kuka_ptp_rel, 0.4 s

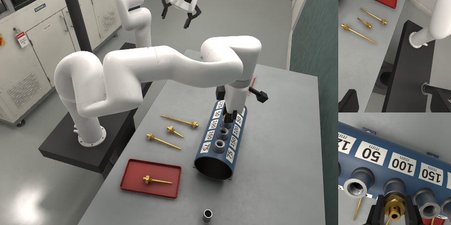R joints -46 43 80 83 -42 88 16, 627 -265 212, 0 0 -100, 27 -96 0, 26. L joints 34 -19 -6 111 35 83 -42, 346 24 372, -22 -56 -80, -88 -24 41, 89. Camera 594 -856 818, -20 65 -73, 95 30 0

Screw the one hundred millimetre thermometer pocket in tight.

R: PTP_REL {A1 2.52, A2 -6.30, A3 -8.20, A4 0.75, A5 7.42, A6 -3.82, A7 46.06}
R: GRIP(0.4)
